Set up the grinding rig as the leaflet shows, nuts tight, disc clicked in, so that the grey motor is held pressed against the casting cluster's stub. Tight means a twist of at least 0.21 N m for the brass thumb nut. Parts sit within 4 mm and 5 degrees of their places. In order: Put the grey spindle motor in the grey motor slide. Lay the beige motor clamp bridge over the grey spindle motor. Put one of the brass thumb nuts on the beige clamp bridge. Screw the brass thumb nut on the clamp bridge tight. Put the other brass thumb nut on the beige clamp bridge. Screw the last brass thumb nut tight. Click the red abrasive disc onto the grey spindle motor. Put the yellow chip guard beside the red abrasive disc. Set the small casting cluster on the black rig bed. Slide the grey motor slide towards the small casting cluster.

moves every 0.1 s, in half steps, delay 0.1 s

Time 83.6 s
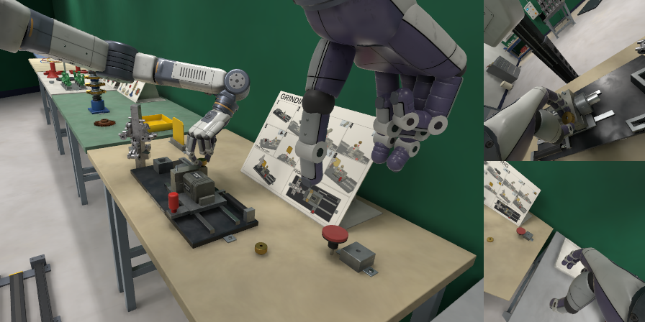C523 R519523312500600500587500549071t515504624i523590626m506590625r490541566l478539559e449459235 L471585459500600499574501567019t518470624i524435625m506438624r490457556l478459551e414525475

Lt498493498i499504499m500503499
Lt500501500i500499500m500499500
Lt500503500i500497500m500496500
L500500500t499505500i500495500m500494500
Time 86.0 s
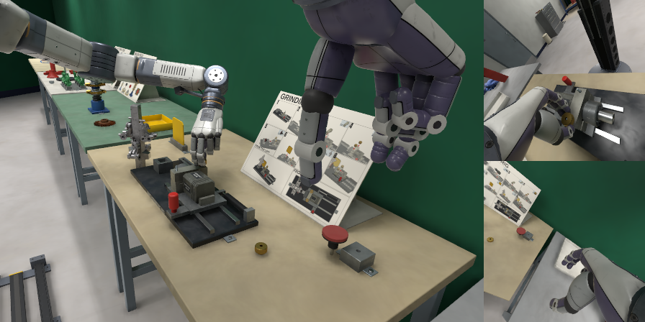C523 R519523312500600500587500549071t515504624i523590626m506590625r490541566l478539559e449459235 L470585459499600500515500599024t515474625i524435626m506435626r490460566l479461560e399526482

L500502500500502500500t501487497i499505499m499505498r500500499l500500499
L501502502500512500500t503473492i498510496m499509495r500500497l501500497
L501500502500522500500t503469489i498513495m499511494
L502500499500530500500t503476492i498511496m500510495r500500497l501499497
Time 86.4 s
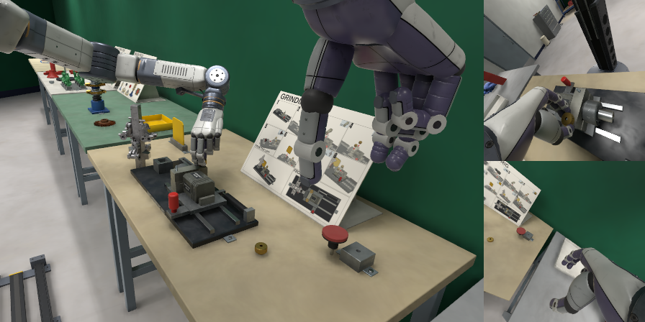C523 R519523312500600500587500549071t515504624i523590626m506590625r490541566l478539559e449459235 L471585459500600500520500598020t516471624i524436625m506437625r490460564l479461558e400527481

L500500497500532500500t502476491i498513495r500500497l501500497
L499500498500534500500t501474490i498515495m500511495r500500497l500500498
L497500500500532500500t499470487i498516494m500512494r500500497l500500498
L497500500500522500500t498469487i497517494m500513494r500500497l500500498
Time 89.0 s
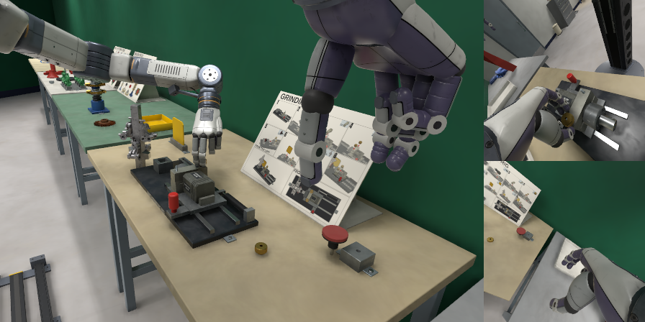C523 R519523312500600500587500549071t515504624i523590626m506590625r490541566l478539559e449459235 L470585459500600500498500600032t515477624i524430625m507430625r490460566l478461559e395526483

hold
hold
L502500499500504500500t500496500i500505500m500504500
hold
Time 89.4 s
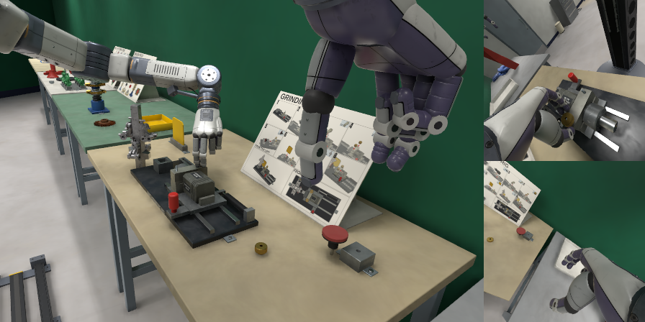C523 R519523312500600500587500549071t515504624i523590626m506590625r490541566l478539559e449459235 L470585459500600500497500600032t515477624i524430625m507430625r490460566l478461560e394527483

Lt500496500i500505500m500504500
Lt500501500i500505500m500504500
Li500505500m500504501
L500500500500504500500i499500500m500504501
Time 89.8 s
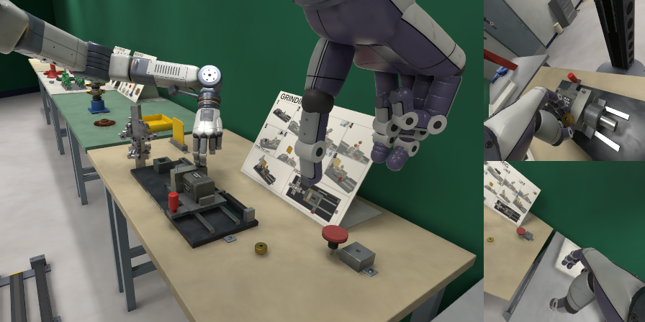C523 R519523312500600500587500549071t515504624i523590626m506590625r490541566l478539559e449459235 L471585459500600500498500600024t515475624i524436626m507435625r490460566l478461560e394527483

L501500502500512500500i499502499m499500500
L501500502500522500500t501487497i499508497m499505497r500500499l501500499
L501500502500528500500t502477493i499513496m499509495r500500497l501500497
L500500500500528500500t502480494
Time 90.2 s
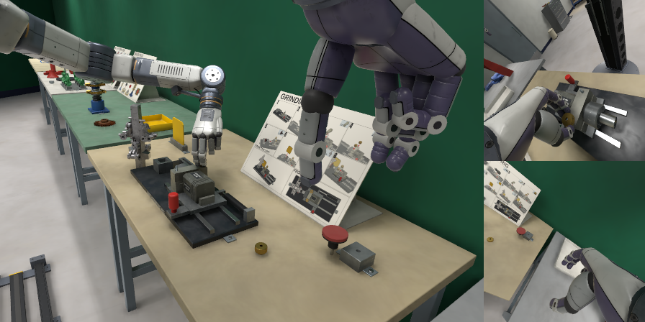C523 R519523312500600500587500549071t515504624i523590626m506590625r490541566l478539559e449459235 L471585459500600500509500600021t515473624i524436625m506438625r490460566l479461559e397527482

L500500500500528500500t501478493i498514495m500509496r500500497l501500497
L500500500500528500500t501477493i497515495m500509496r500500497l500500498
L498500501500528500500t500474491i497516495m500510496r500500497l500500498
L498500501501524502500t500471489i497518494m500511495r500500497l500500498
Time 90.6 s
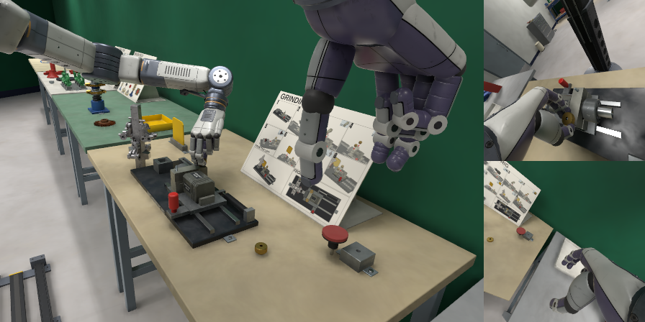C523 R519523312500600500587500549071t515504624i523590626m506590625r490541566l478539559e449459235 L471585459500600499529501596019t518472624i524437625m505439624r490460562l479460555e402527480

L498500501501516502500t499470488i497520493m500512495r500500497l500499498
Lt498470488l500499498
Lt497471488i496520492r500499498l500499498
hold
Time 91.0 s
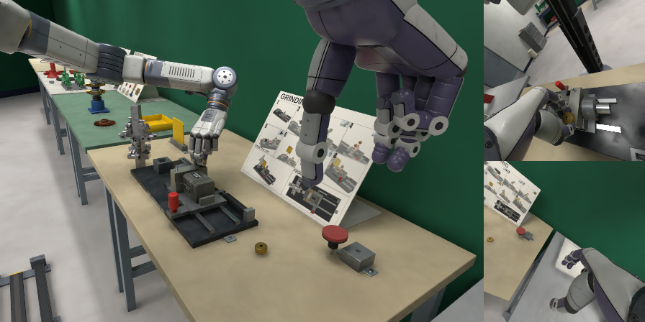C523 R520523312500600500587500549071t515504624i523590626m506590625r490541566l478539559e449459235 L471585459500600500538501593018t520471624i525437626m505440624r490460559l479460553e405527479

hold
L496500501t497485495i498510497m501506497
Lt500501500i501500500m500501500r500501501l500500501
L495500504t500502500i500498500m500498500
Lt500504500i500496500m500495500
Lt498505500i499493500m500492500r500500502l500500501
Lt497504500m501492500l500500503
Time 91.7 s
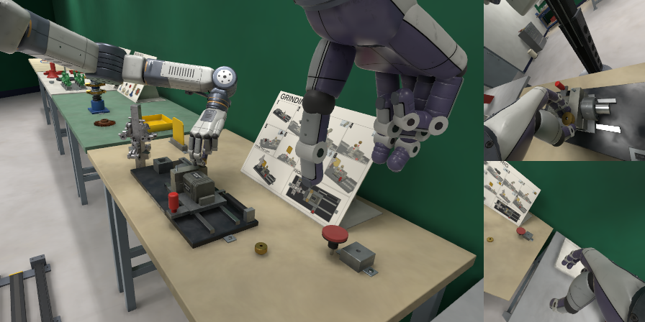C523 R519523312500600500587500549071t515504624i523590626m506590625r490541566l478539559e449459235 L471585459500600500538500593024t520474624i525434626m505437625r491460559l478459553e405527479

Lt497501500i499497499m501494500r499499504
Lt497499500i499500499m501498500r500500504l501501504
Lr500500504l501502503
L500500497500492500500i500501500r500500502l501501503
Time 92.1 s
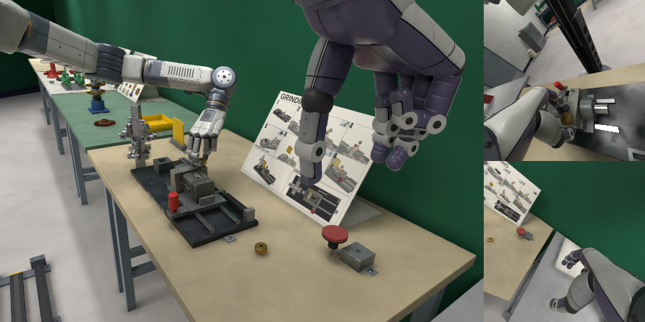C523 R519523313500600500587500549071t515504624i523590626m506590625r490541566l478539559e449459235 L470585460500600500538500593033t516477624i524429625m506429625r490460562l478460556e404527479

L499500498500478500500r500500502l500500502
L498500501500464500500m500500501l500500501
L500500503500456500500e462494517
L500500500500450500500
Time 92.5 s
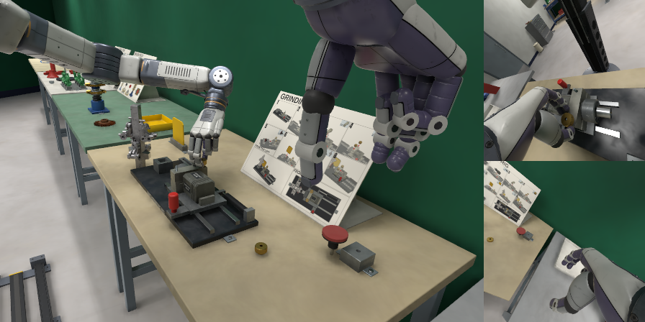C523 R519523312500600500587500549071t515504624i523590626m506590625r490541566l478539559e449459235 L470585459499600500524500597032t515477624i524430625m506429625r490460565l479461559e401527480

L500498500500446497500
L500498500499456498500
L500500500499476498500
hold
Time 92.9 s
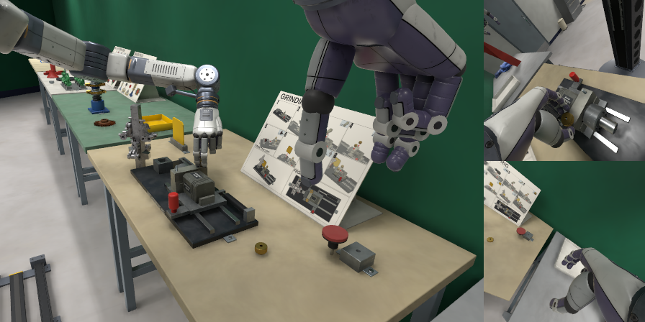C523 R519523312500600500587500549071t515504624i523590626m506590625r490541566l478539559e449459235 L470585459500600500490500599032t515476624i524430625m506429626r490460566l479461559e392526484

hold
hold
L500500500500502500500t500497501i500504501m500506500
L502500499500504500500
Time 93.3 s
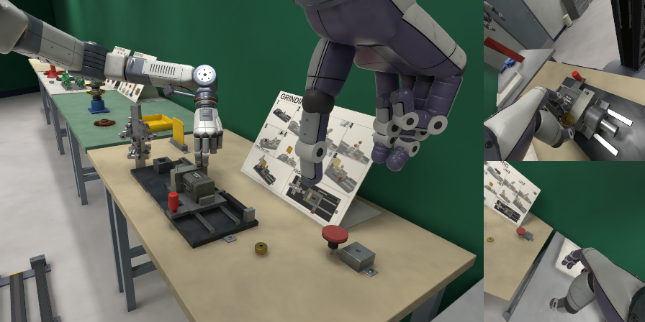C523 R519523312500600500587500549071t515504624i523590626m506590625r490541566l478539559e449459235 L471585459500600500486500599032t515476624i524430625m506429626r490460566l479461559e391526484

Lt500496500i500505500m500506499
Lt500495500i500507500m500506500
Lt499499500i500507500m500505500
L500500500500502500500t499498499i499502499m500500499
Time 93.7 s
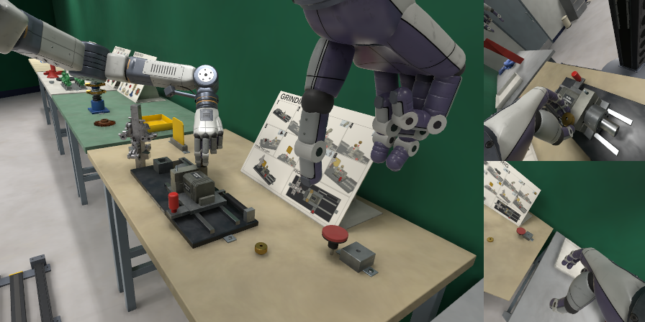C523 R519523312500600500587500549071t515504624i523590626m506590625r490541566l478539559e449459235 L471585459500600500488500599023t516474625i524435626m506436625r490460566l479461559e392527484

L500500500501512502500t501485496i498506497m500505497r500500499l500500499
L500500503501522502500t502472490i498512495m500510494r500500497l500500497
L500500500500530500500t503466486i498517494m500515493l501500497
L500500500500532500500r500500497
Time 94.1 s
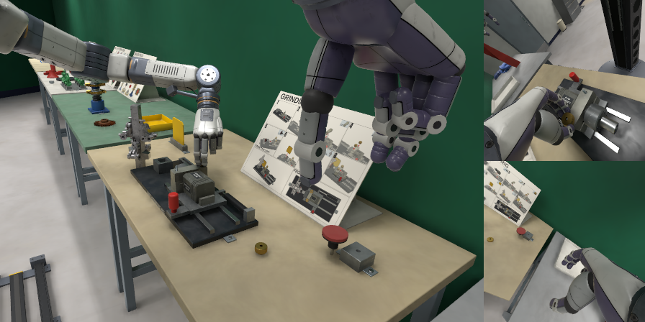C523 R519523312500600500587500549071t515504624i523590626m506590625r490541566l478539559e449459235 L471585459500600500496500600020t516472624i524436626m506437625r490460564l479461558e394527483

L499498498500532500500t501468487i497518494r500500497l501499498
L497498500500534500500i497519493l500500498
L497498500500534500500t498468487r500500497l500500498
L497498500501532502500t496468487i497519493m499513494r500500497l500500498
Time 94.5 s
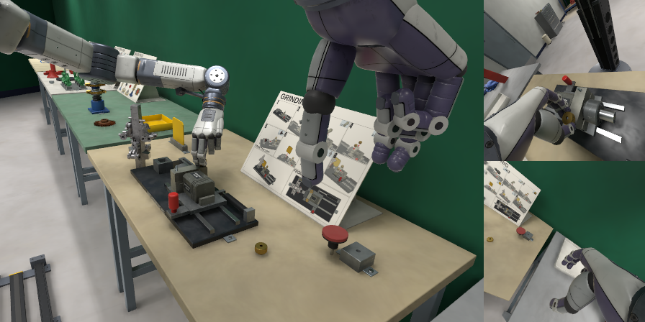C523 R520524312500600500587500549071t515504624i523590626m506590625r490541566l478539559e449459235 L471585459500600500519500598019t521471624i524436626m506439624r491460561l479460555e400527481

L496498501501520502500
Lt493468487r499499498l500499498
hold
L496498501500502500500t492469487
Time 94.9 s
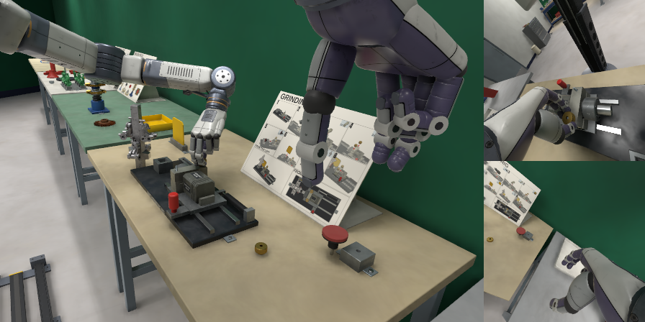C523 R520523312500600500587500549071t515504624i523590626m506590625r490541566l478539559e449459235 L471585459500600500532500595018t522471624i525436626m505440624r490460558l479460552e403527479

Lr500499499l500499499
Lt491469486
Lt495483495i498510497m500506497
L494500502t501500500i500501500m500501500r500501501l500501501
Lt503502500i500498500m500498500
Lt503504500i500496500m500495500
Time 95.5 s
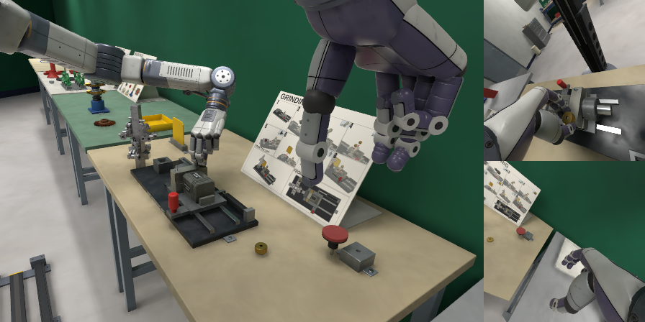C523 R520523312500600500587500549071t515504624i523590626m506590625r490541566l478539559e449459235 L471585459500600499533500595019t520472624i524435626m505440624r490459557l478459551e403527479

L494500502t500505500i500494500m500492500r500500502l500500502
Lt496505500i500496499m501491500r500501503l501501504
Lt495502500i499498499r500499505
Lt495500500i499500500m501498501r500500504l500500503
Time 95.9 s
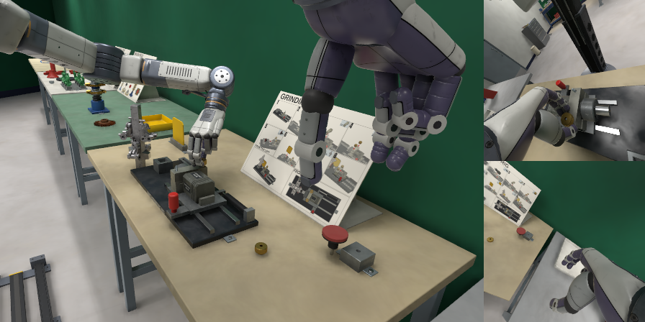C523 R519523313500600500587500549071t515504624i523590626m506590625r490541566l478539559e449459235 L470585459500600500533500594032t520477624i525429626m505431625r490460559l478460554e403527480

Ll500500503
L500500500500498500500r500500502l500500502
L500500500500484500500r500500502
L500500500500470500500r500500502l500500501e476494513
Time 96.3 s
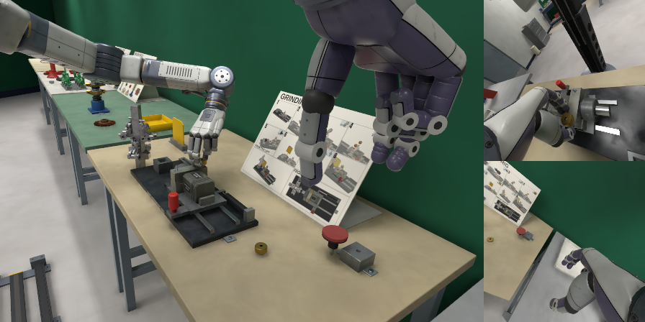C523 R519523312500600500587500549071t515504624i523590626m506590625r490541566l478539559e449459235 L470585459500600500533500595033t516477624i524429626m506429626r490460564l478461558e403527480

L500500500500460500500r500500502
L500500500500454500500
L500500500500448500500
L500498500499448498500
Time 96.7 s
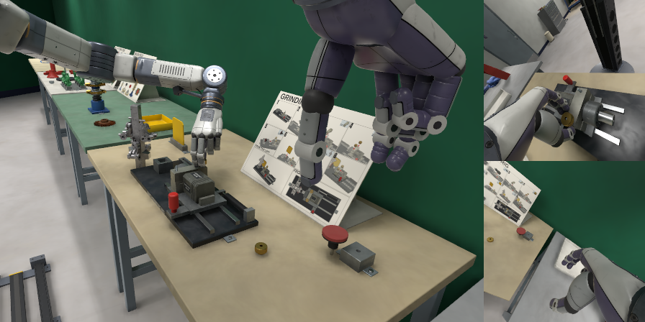C523 R519523312500600500587500549071t515504624i523590626m506590625r490541566l478539559e449459235 L470585459499600500507500600033t516477624i524429626m506429626r490460566l478461559e397527482

L500500500499466498500
L500500500500486500500
hold
hold
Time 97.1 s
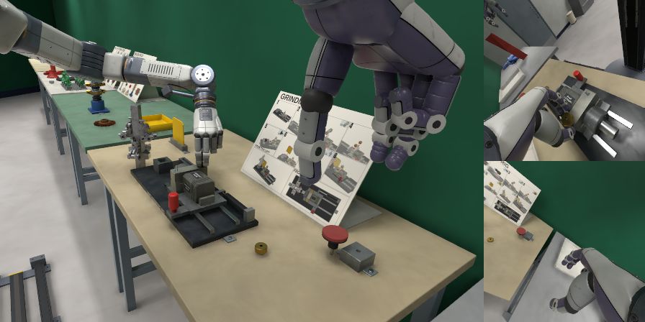C523 R519523312500600500587500549071t515504624i523590626m506590625r490541566l478539559e449459235 L470585459500600500482500598033t516477624i524429626m506429626r490460566l478461559e390526484

hold
L500500500500502500500t499495500i500506500m500506500
L502500499500504500500
Lt500495500i500507500m500506500
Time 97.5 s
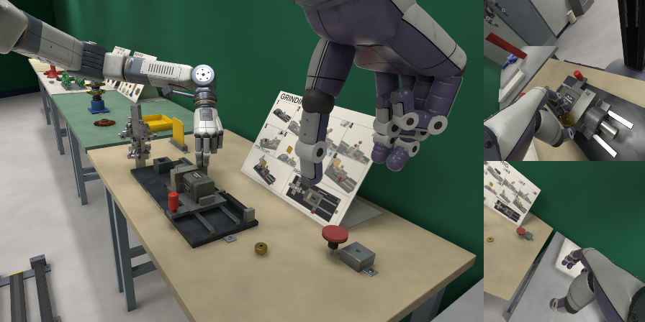C523 R519523312500600500587500549071t515504624i523590626m506590625r490541566l478539559e449459235 L470585459500600500482500598030t515476624i524430626m506431626r490460566l478461559e390526484

Lt501500500i500507500m500506500
Li500502500m500506500
L500500500500502500500t500493498i499505498m500503498
L498500501500512500500t501478494i498510496m500507496r500499498l501500499
